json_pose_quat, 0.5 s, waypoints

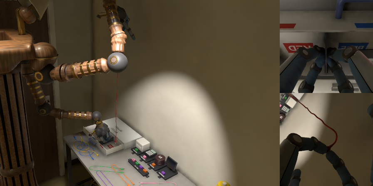R 596 -261 1040, 58 25 -78, 81 -7 58, 4, tips 0 -11 163, 116 0 177, 0 12 163, -116 0 177. L 614 -26 46, 32 0 -95, -67 71 -23, 3, tips 0 10 178, 11 -2 179, 1 -12 178, -10 0 178. Base. Camera -294 -1619 1277, 57 72 -38, 80 -60 6
{"right": {"position": [0.596, -0.261, 1.040], "rotation": [0.124, 0.661, 0.672, 0.310], "gripper": 0.004, "thumb": [0.000, -0.011, 0.163], "index": [0.116, 0.000, 0.177], "middle": [0.000, 0.012, 0.163], "ring": [-0.116, 0.000, 0.177]}, "left": {"position": [0.614, -0.026, 0.046], "rotation": [0.153, -0.377, 0.911, -0.062], "gripper": 0.003, "thumb": [0.000, 0.010, 0.178], "index": [0.011, -0.002, 0.179], "middle": [0.001, -0.012, 0.178], "ring": [-0.010, 0.000, 0.178]}, "base": [0.000, 0.000, 0.000]}

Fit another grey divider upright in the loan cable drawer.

{"right": {"gripper": 0.000, "thumb": [0.000, -0.003, 0.157], "index": [0.115, 0.000, 0.177], "middle": [0.000, -0.002, 0.152]}, "left": {"position": [0.614, -0.026, 0.042], "rotation": [0.153, -0.377, 0.912, -0.062], "thumb": [0.000, 0.011, 0.178], "index": [0.012, -0.002, 0.179], "middle": [0.001, -0.013, 0.178], "ring": [-0.011, 0.000, 0.178]}}
